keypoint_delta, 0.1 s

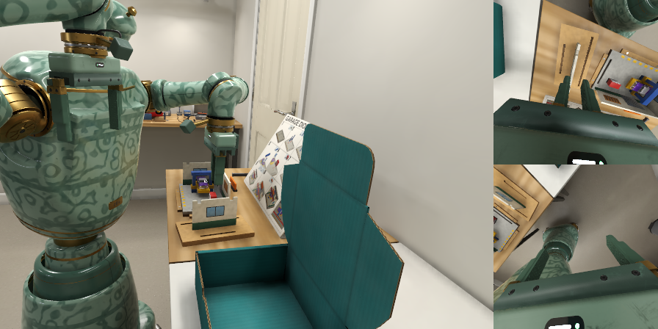R -263 114 543, 0 100 0, -28 0 -96, 110. L -58 263 739, -2 100 0, -36 -1 93, 21. Base. Camera 410, 2 29 96, 100 -6 0

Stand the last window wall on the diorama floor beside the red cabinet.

R500500500500500500500500500 L501509497504500498504499498 B500500500
